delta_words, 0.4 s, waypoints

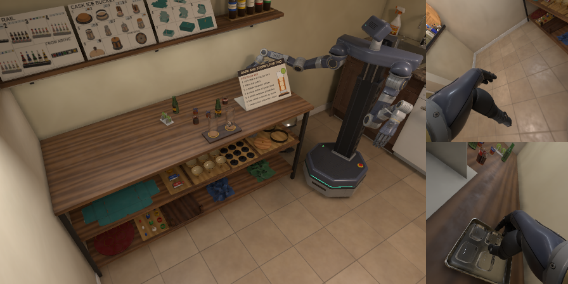R 283 1293 2236, -4 100 -2, -92 -5 -38, 23, tips 15 21 124, 15 73 125, 6 44 75, -10 40 66, -22 39 59. L 1008 1265 1392, -3 100 3, 74 1 67, 96, tips 15 12 123, 21 -106 124, 4 -106 125, -13 -107 122, -28 -104 102. Base. Camera 1328, -2 67 74, 100 3 0

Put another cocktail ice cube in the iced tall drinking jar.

R up 1 tipaway 0 close 6t500504500i500496500m500500500r500500500l500500500 L right 0 B500500500
